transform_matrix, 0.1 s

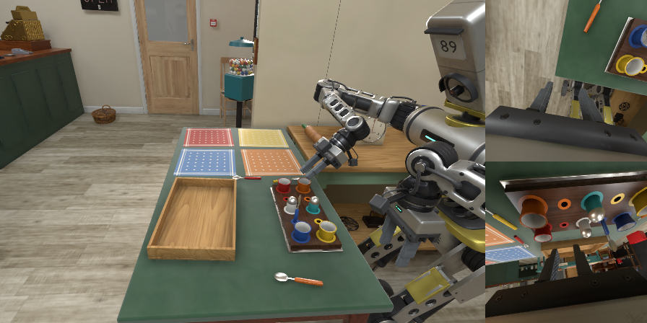R 427 -93 124, 71 13 -69, -18 98 0, 28. L 348 255 140, 0 0 -100, 0 -100 0, 50. Base. Camera 713 629 543, -9 -88 -46, -100 8 4
right matrix: -0.682 -0.177 0.710 0.427 -0.124 0.984 0.126 -0.093 -0.721 -0.002 -0.693 0.124; gripper: 0.028
left matrix: 1.000 -0.004 -0.004 0.348 -0.004 -1.000 -0.003 0.255 -0.004 0.003 -1.000 0.140; gripper: 0.050
base: 0.000 0.000 0.000

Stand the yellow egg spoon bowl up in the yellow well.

right matrix: -0.698 -0.198 0.688 0.432 -0.145 0.980 0.135 -0.136 -0.701 -0.006 -0.713 0.119; gripper: 0.031
left matrix: 1.000 -0.004 -0.005 0.348 -0.004 -1.000 -0.002 0.255 -0.005 0.002 -1.000 0.140
